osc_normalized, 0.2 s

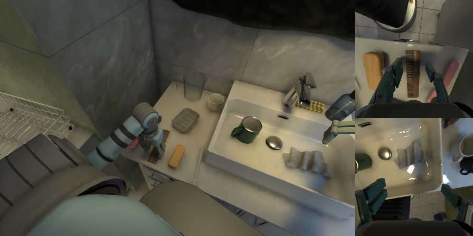R 553 -212 207, 0 0 -100, 0 -100 0, 120. L 292 319 7, 0 0 -100, -31 95 0, 56. Camera 81 45 642, 50 37 -78, 59 -81 0

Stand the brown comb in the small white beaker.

[0.000, 0.000, 0.000, 0.000, 0.000, 0.000, -1.00, -0.002, -0.015, -0.029, 0.000, 0.002, -0.014, 0.07]
